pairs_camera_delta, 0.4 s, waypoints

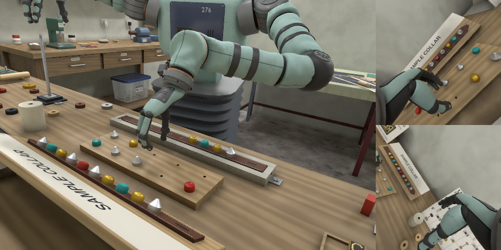R -346 -269 648, -6 92 39, -34 35 -87, 81, tips 13 -10 103, 18 89 104, 3 90 105. L -67 31 537, -5 92 39, 57 -30 76, 37, tips 13 -14 105, 20 -64 105, 6 -64 105. Camera 299, 6 -92 -39

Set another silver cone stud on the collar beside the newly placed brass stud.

R: position x=+0 y=+0 z=+0 | L: position x=-33 y=+10 z=-28 rotation rx=-0.5 ry=-0.1 rz=+0.3 grip=-1 thumb thumb_x=+0 thumb_y=+0 thumb_z=+0 index index_x=+0 index_y=+0 index_z=+0 middle middle_x=+0 middle_y=+0 middle_z=+0
